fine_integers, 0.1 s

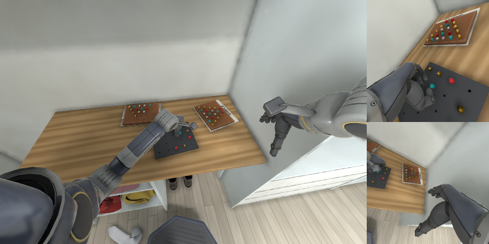R 390 -181 297, 0 0 -100, 100 2 0, 96, tips 15 -12 123, 21 106 124, 4 106 125, -13 107 122, -28 104 102. L 547 124 32, 0 0 -100, -100 4 0, 12, tips 17 -28 106, 18 -66 108, 6 -44 74, -10 -41 66, -21 -39 59. Base. Camera 110 15 619, 65 13 -75, 19 -98 0
38971,-18119,29705,-21991,-22383,-22,9600,1495,-1205,12306,2111,10566,12424,395,10633,12532,-1255,10669,12162,-2815,10437,10222,54699,12446,3170,-21763,22618,3,1163,1726,-2827,10617,1769,-6607,10757,606,-4374,7395,-956,-4073,6572,-2089,-3939,5943,0,0,0

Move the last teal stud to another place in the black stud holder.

38968,-18118,29700,-21986,-22377,-3,9600,1492,-1200,12307,2112,10562,12425,393,10631,12533,-1256,10666,12164,-2816,10434,10224,54675,12492,2033,-21766,22619,11,1024,1722,-3025,10614,1768,-6408,10756,650,-4348,7403,-958,-4010,6559,-2155,-3936,5883,-4,-3,-1
